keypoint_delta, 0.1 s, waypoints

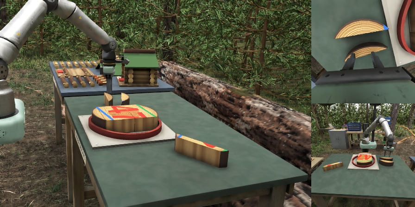R -216 399 1610, 1 100 0, 3 0 -100, 49. Base. Camera 497, 1 28 96, 100 -4 0

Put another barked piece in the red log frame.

R500500500534500492463501509 B500499500
